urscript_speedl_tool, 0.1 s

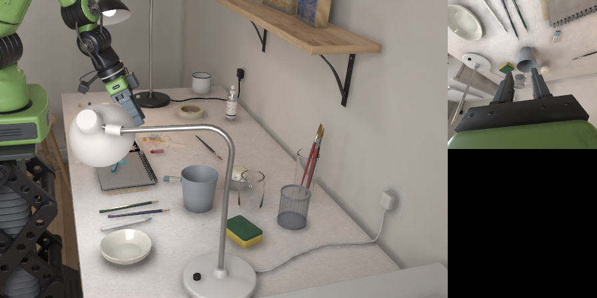R -193 497 1185, 47 88 -2, -11 8 99, 38. Camera 764, 3 43 90, 100 -6 0

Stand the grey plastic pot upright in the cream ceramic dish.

speedl(in_tool([-0.074, 0.075, 0.206, 0.06, -0.36, 0.14]), a=5)
rq_move(153)
